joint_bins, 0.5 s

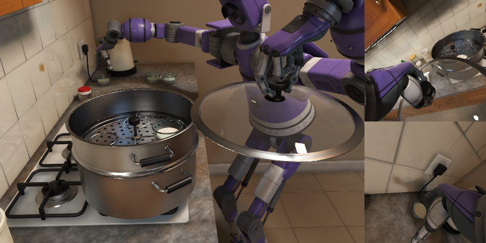R joints 114 87 -84 65 -122 73 -123, 409 -732 115, 0 0 -100, 26 -97 0, 96, tips 15 -12 123, 24 106 124, 6 106 125, -10 40 66. L joints 147 75 -67 78 94 -107 -7, 422 462 388, 0 0 -100, -97 26 0, 25, tips 15 -25 124, 24 -67 125, 6 -62 126, -10 -43 56. Torso joints 434. Base. Camera 868 873 621, -44 -77 -46, -86 51 -3

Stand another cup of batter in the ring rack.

128 128 128 129 127 129 129 255 128 128 128 128 128 128 128 128 128 128 128 128 127 128 128 126 128 129 126 26 128 128 128 128 128 128 128 128 128 128 128 128 128 111 95 127
